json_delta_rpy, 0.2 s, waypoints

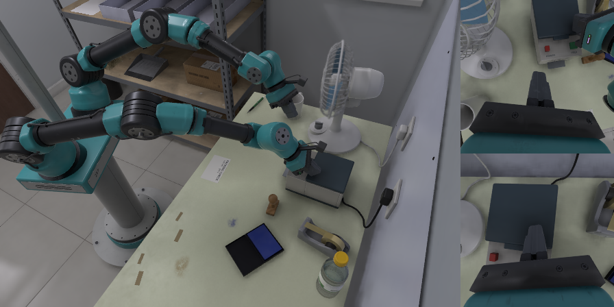R 965 -170 126, 69 -9 -72, -12 -99 0, 0. L 890 17 204, 49 -39 -78, -63 -78 -1, 0. Camera 839 -784 908, -15 64 -75, 99 13 -9

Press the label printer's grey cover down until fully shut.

{"right": {"position": {"x": 0.0, "y": 0.1, "z": -12.8}, "rotation": {"roll": 0.2, "pitch": 0.3, "yaw": -0.1}}, "left": {"position": {"x": 0.1, "y": -0.4, "z": 1.0}, "rotation": {"roll": 0.0, "pitch": -0.2, "yaw": 0.0}}}
